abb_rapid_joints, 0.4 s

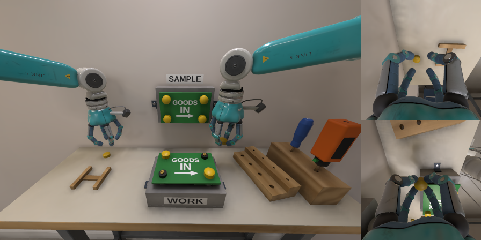R joints 77 37 -82 86 -96 77 110, 485 -134 132, 0 -1 -100, -70 72 -1, 22, tips 0 -18 122, 18 0 122, 0 18 122, -18 0 122. L joints 68 45 -78 71 -96 74 -95, 543 267 92, 0 0 -100, -71 -70 0, 40, tips 0 27 123, 27 0 123, 0 -27 123, -26 0 123. Torso joints 571. Base. Head 0 25. Camera 168 0 348, 91 0 -42, 0 -100 0
T_ROB_R: MoveAbsJ [76.7,37.0,-81.8,86.1,-95.9,77.2,110.4], vmax, fine, tool0;
T_ROB_R: g_MoveTo 21.8;
T_ROB_R: Set_thumb [0.0,-17.6,122.0];
T_ROB_R: Set_index [17.8,0.0,122.0];
T_ROB_R: Set_middle [0.0,17.6,122.4];
T_ROB_R: Set_ring [-17.6,0.0,122.2];
T_ROB_L: MoveAbsJ [68.3,44.6,-77.8,70.8,-95.7,73.8,-95.5], vmax, fine, tool0;
T_ROB_L: g_MoveTo 40.1;
T_ROB_L: Set_thumb [0.0,26.9,123.1];
T_ROB_L: Set_index [26.6,0.0,123.0];
T_ROB_L: Set_middle [0.0,-26.6,123.1];
T_ROB_L: Set_ring [-26.3,0.0,122.9];
Set_torso [571.3];
Set_base [0.0,0.0,0.0];
Set_head [0.0,25.0];

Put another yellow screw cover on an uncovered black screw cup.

T_ROB_R: MoveAbsJ [80.7,35.6,-79.8,91.7,-93.5,81.4,117.8], vmax, fine, tool0;
T_ROB_R: g_MoveTo 7.0;
T_ROB_R: Set_thumb [0.0,-10.2,118.6];
T_ROB_R: Set_index [6.8,0.0,116.7];
T_ROB_R: Set_middle [0.0,4.7,116.7];
T_ROB_R: Set_ring [-7.5,0.0,117.9];
T_ROB_L: MoveAbsJ [64.9,42.3,-77.9,59.5,-95.2,69.9,-105.3], vmax, fine, tool0;
T_ROB_L: g_MoveTo 40.2;
T_ROB_L: Set_thumb [0.0,26.8,122.9];
T_ROB_L: Set_index [26.6,0.0,122.9];
T_ROB_L: Set_middle [0.0,-26.5,122.9];
T_ROB_L: Set_ring [-26.4,0.0,122.9];
Set_base [0.1,0.0,0.0];
Set_head [-0.1,25.0];
